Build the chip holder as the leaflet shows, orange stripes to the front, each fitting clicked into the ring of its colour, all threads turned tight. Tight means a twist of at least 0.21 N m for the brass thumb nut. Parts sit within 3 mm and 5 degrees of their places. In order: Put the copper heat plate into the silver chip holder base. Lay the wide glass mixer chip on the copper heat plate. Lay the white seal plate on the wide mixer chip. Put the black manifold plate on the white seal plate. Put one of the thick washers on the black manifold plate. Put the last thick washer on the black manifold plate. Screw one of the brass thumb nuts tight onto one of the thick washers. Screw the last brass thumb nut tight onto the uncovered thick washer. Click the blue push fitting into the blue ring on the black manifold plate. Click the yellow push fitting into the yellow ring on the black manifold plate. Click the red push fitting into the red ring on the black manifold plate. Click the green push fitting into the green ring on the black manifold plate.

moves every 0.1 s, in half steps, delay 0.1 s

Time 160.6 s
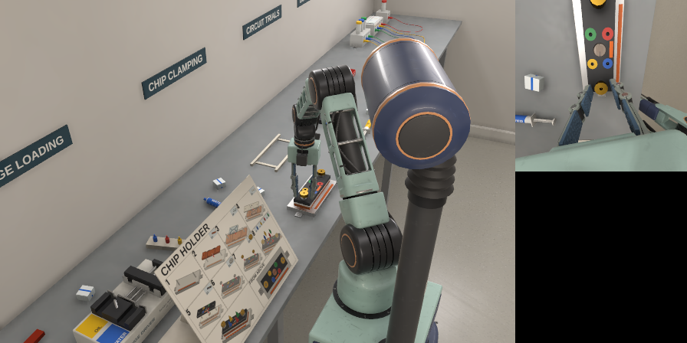C533 R529727584500600500599500485041e538606513

R502498502500390500500
R500500500498390500500
R498500500498390500500
R500500500498390502500
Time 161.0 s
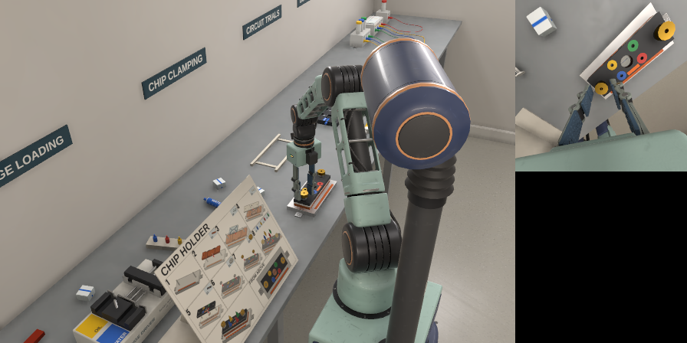C533 R529727584501600500578499563041e545606515

R500500500498388502500
R500500500500390500500
R500500500500390500500
R500500498498388500500
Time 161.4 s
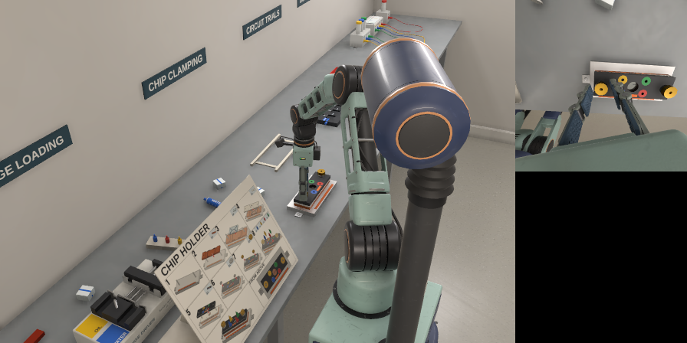C533 R529727584501600501506499600041e552607516

R502502500498390500500
R500502500500390500500
R500500500500390502500
R500498500498396502500e539514509
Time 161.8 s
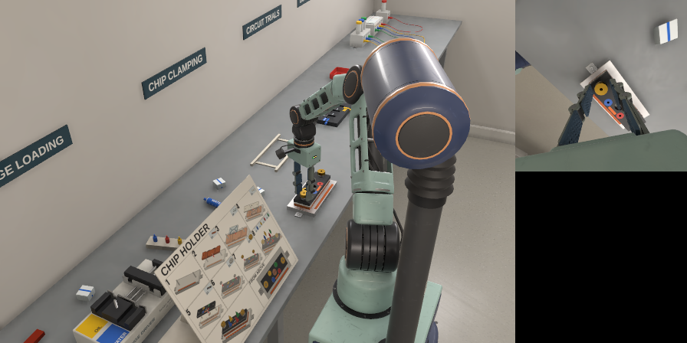C533 R529727584501600500438500578041e559608518

R500500502498428500500
R500500502500462500500
hold
R500500498500496500500
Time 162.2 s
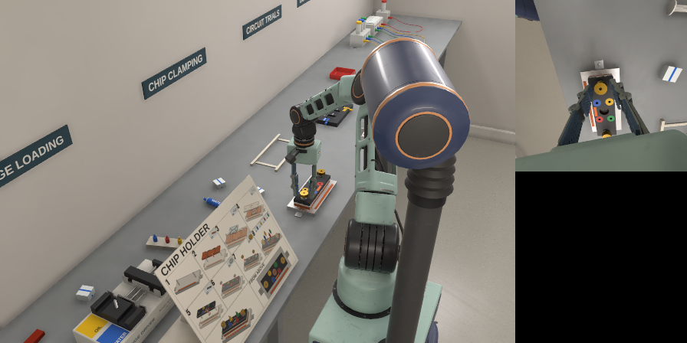C533 R529727585501600500405500532041e565611519

hold
R500500500500500500479
R500500500
hold
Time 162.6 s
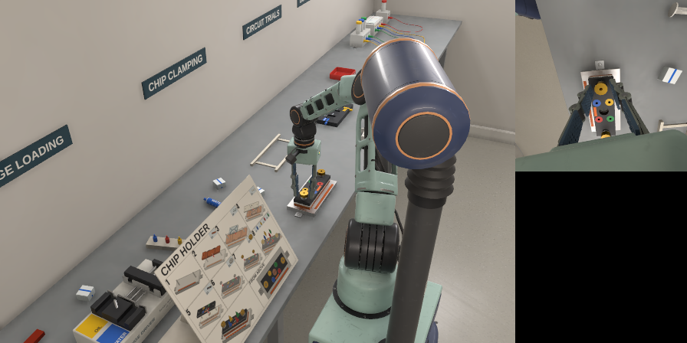C533 R529727584501600500405501531036e565611519

hold
hold
hold
hold
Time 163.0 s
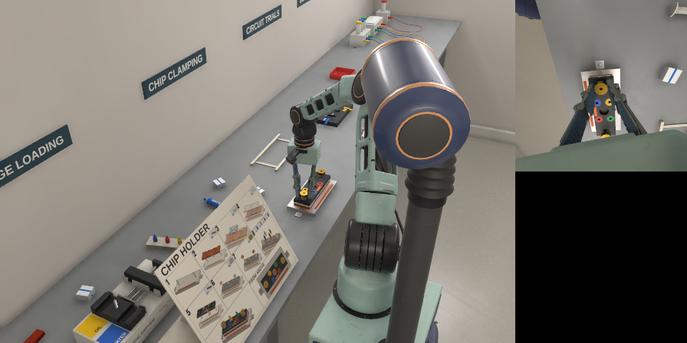C533 R529727584501600500405500532027e565611519

R500500500500500500504
hold
hold
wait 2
R500500500500548500500
